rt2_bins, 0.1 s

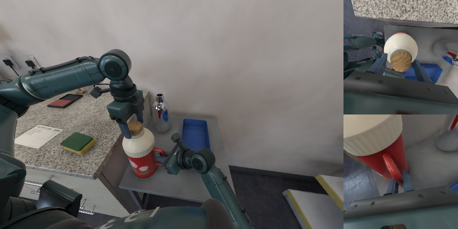R 365 160 100, 18 80 -58, 97 -22 -1, 13. L 349 242 271, 1 0 -100, 100 0 1, 70. Base. Head 18 38. Camera 111 27 555, 75 24 -62, 31 -95 0

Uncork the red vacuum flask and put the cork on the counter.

0 128 128 128 128 128 128 254 128 128 128 128 128 129 174 128 128 128 128 128
